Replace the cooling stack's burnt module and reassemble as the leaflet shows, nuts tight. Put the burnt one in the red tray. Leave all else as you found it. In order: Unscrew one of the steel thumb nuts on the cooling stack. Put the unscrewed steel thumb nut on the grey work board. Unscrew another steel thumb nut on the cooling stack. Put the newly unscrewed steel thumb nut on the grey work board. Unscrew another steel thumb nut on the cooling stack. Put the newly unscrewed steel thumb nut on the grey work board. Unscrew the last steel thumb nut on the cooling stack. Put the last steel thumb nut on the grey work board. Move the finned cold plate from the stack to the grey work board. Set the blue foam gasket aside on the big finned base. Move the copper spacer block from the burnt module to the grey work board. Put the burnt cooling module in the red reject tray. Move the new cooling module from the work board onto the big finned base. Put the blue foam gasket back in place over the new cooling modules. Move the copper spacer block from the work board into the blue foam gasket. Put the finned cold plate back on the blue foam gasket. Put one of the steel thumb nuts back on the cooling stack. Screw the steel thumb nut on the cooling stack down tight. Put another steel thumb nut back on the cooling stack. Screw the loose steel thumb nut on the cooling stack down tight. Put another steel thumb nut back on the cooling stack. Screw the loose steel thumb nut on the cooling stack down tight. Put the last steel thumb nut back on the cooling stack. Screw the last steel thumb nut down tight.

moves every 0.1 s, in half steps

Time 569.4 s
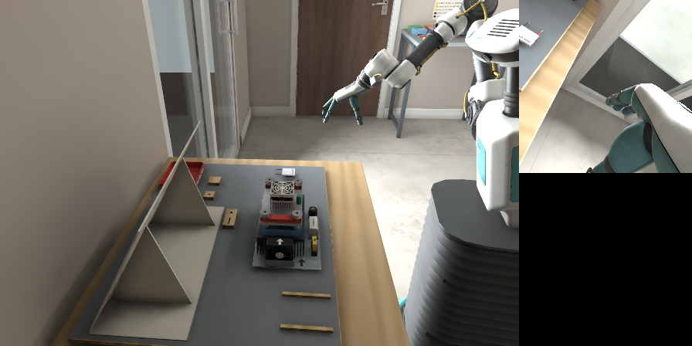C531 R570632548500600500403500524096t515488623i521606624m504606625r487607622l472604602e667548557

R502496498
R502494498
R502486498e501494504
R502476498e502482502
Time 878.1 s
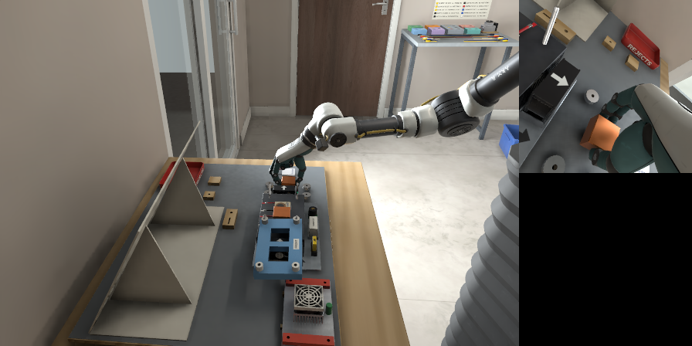C531 R520651483500600500401500511034t515523624i523571625m507572625r490543556l478542551e624595471

hold
hold
hold
R502496498
R502498498
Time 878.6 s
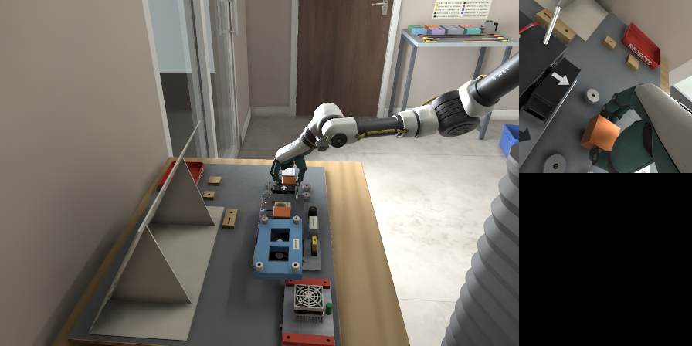C531 R520652483500600500401500511034t515523624i523571625m507572625r490543556l478542551e624595471

R502502498
R500504498
hold
R502494498
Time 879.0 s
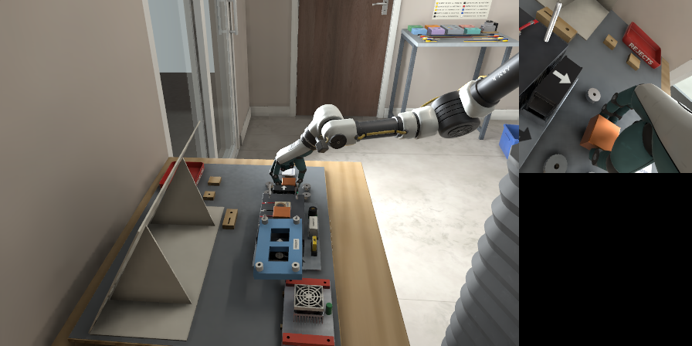C531 R520653483500600500401500511034t515523624i523571625m507571625r490543556l478542551e623596470

hold
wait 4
R502496498t504530490i499485496m499486495
Rt501510498i500495499m499495499
Rt500499500i500501500m500501500
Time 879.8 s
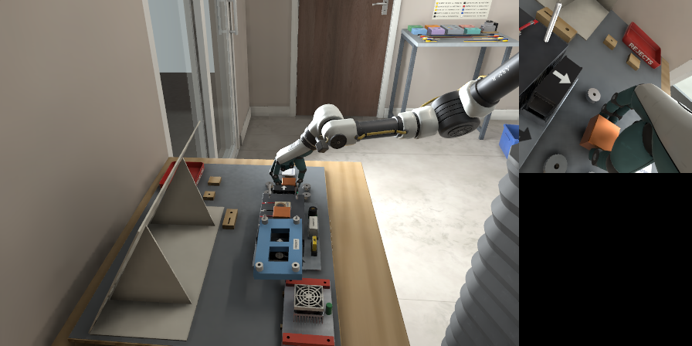C531 R520652483500600500401500511034t515522624i524571625m507572625r490543556l478542551e624596470

Rt500497500i499503500m500503500
Rt500495500i499505500m501505500
Rt500487500i500513500m500513500r500498504l500499504
Rt500489500i500509500m500509500r500499504l500499503
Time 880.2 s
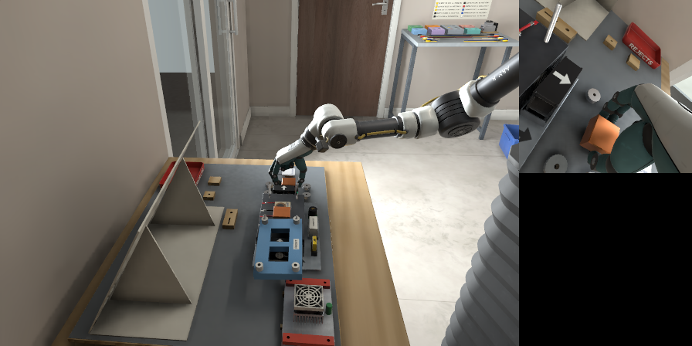C531 R520652483500600500401500511047t515516624i523578626m507578625r490542556l478541551e624596470

Rt500494500m499505500r500498507l501498506
Rl500499503
Rt500501500i500499500r500500504
Rt500501500r500500502l500500502
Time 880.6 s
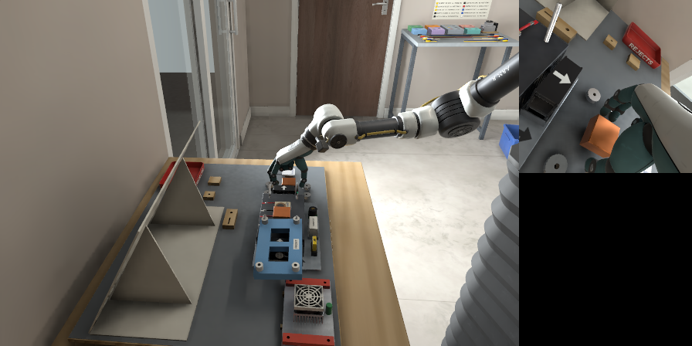C531 R520652483500600500401500511058t515510624i523583625m506583625r490541564l478540556e624596470

Rr500500502
hold
Rr500500502l501500502
R502494498
R502482498
R502466498
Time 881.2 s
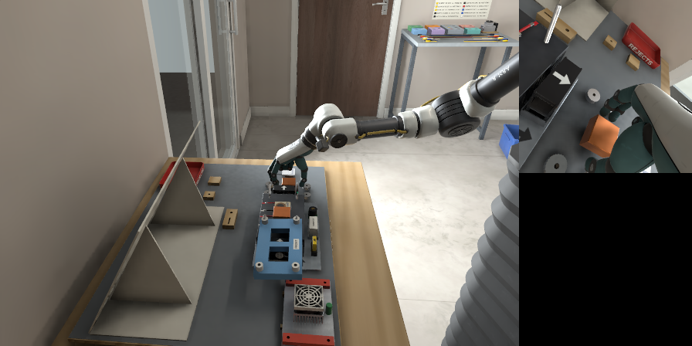C531 R520652483500600500401500511058t515510624i523583625m506583625r490541566l479540559e624595471

R500454498
R500452498
R502468498
hold
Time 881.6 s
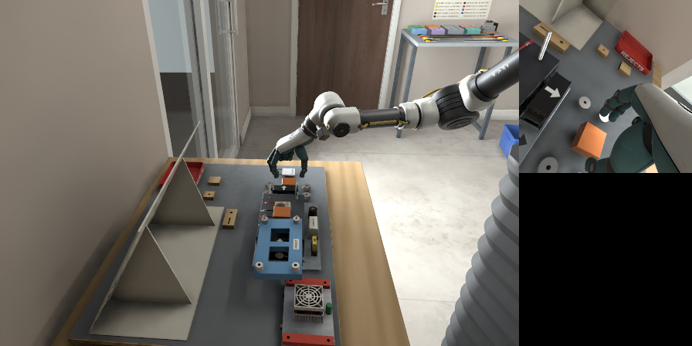C531 R520643483500600500401500511058t515510624i523583625m506583625r490541566l479540559e625592475

hold
hold
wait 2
R500498498
hold
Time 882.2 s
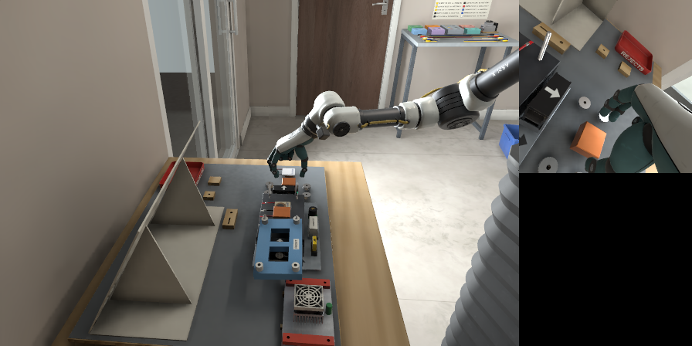C531 R520643483500600500401500511058t515510624i523583625m506583625r490541566l479540559e624592475

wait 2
Ri500501500m500499500
Rt500495501i498507501m499488496
Rt500487501i495515501m499470480
Rt500481499i493520498m500464462
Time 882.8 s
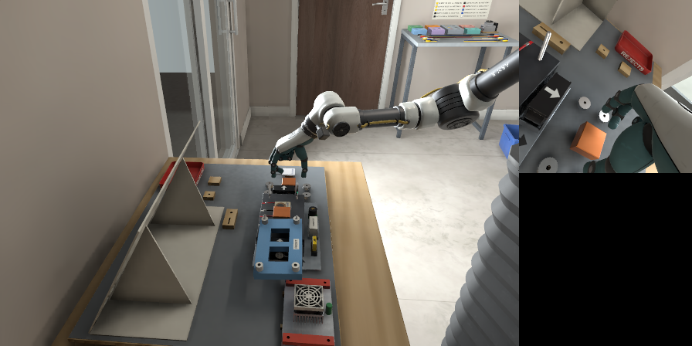C531 R520643483500600500401500511061t515502625i520594627m505561614r490541566l479540559e624592475

Rt500483498i494515497m501474459
hold
Rt500495499m501497488
Rm500499494
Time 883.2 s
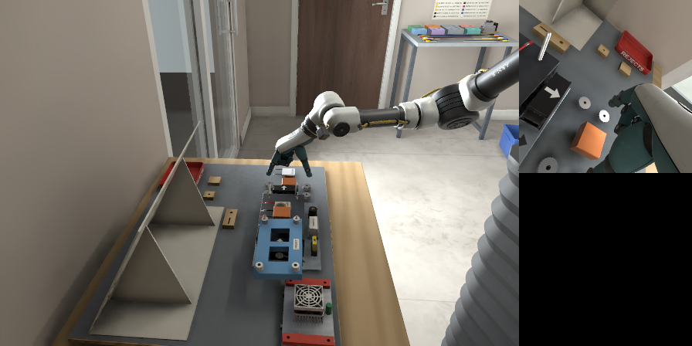C531 R520643483500600500401500511071t515488623i515606624m506543578r490541566l479540559e624592475

Rm500500495
hold
Rt500501500i499498501
R500478498t500511502i499483500
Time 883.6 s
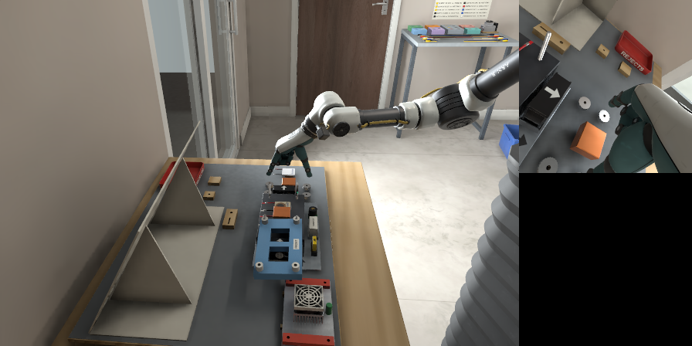C531 R520643483500600500401500511070t515489623i515605624m506544574r490541566l479540559e624592475

R499448496t500515501i500485500
R499424484500498500500t500514498i500488499
R497416466t500510494i501490488
R492430440t500510487i501488483
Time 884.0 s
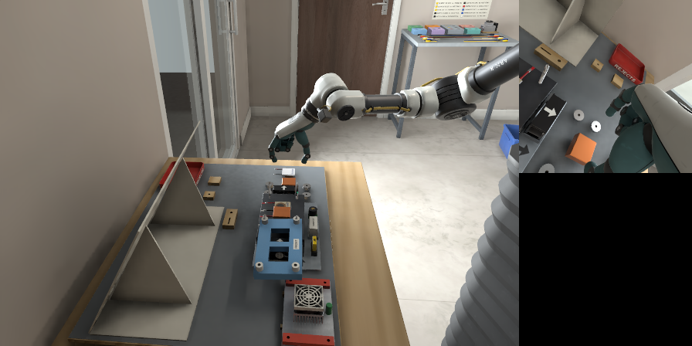C531 R519629478500600500401500510042t515506621i515583619m506544574r490541566l479540559e624588479

R487454415t502513489i501492492
R483478395t501515496i501491499m500500498r500500498l500500498
R480492392t500503493i500500497m500500501r500499500l500499500
R480496392t498498495m500500501
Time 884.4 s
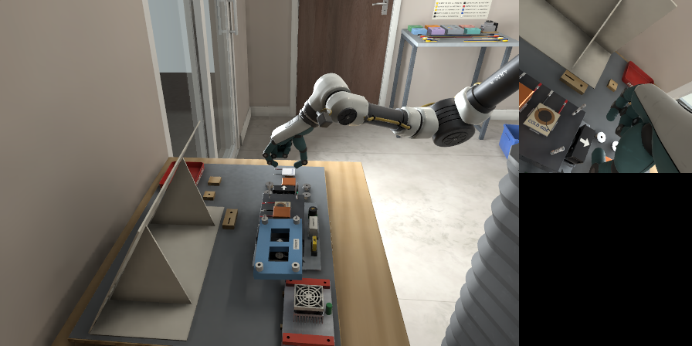C531 R516625457500600500401500511025t516519611i516575610m506543574r490540566l479539559e618598463

R484498399t500495496m500500501
R489512416t500498498
R493532442
R498546468
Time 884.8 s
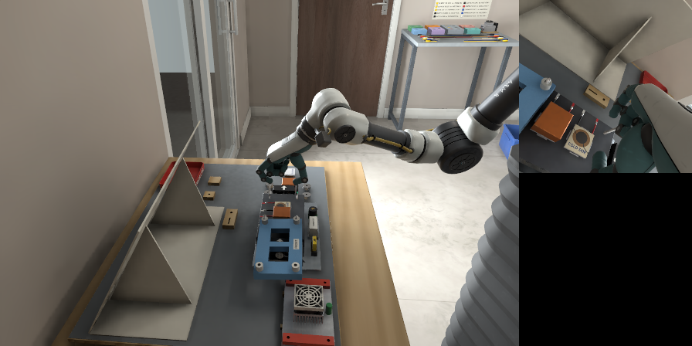C531 R513629442500600500401500511030t516515607i516578608m506544574r490540566l479539559e613605443

R500548488
R502534498
hold
hold
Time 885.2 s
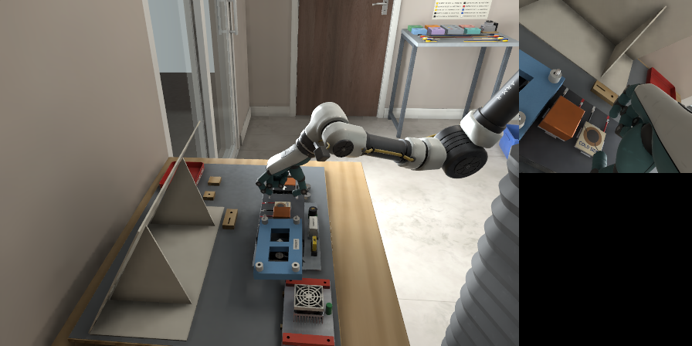C531 R513636442500600500401500510030t516515607i516578608m506544574r490540566l479539559e615606440

hold
R504500497
R501518496498498500500
R501536494
R501538496500498502500
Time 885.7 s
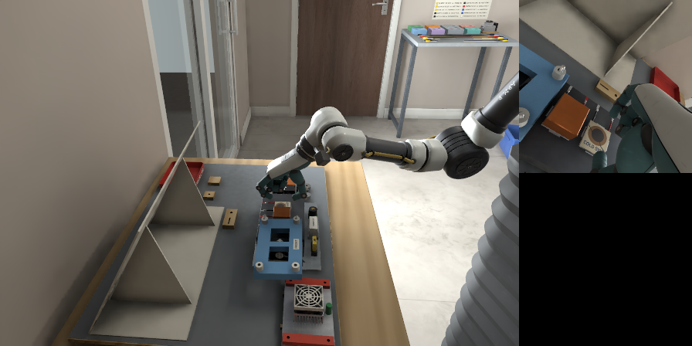C531 R513640441500600499400500510030t516515607i516578608m506544574r490540566l479539559e615607440

R502528498
R502514498
R502504498500500500500
hold
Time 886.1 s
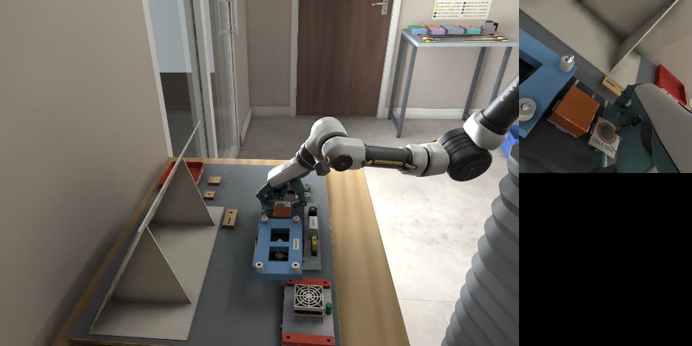C531 R513644441500600500400500509030t516515607i516578608m506544574r490540566l479539559e616607439

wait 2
R502500500
R502504500
R502506500
R502506498
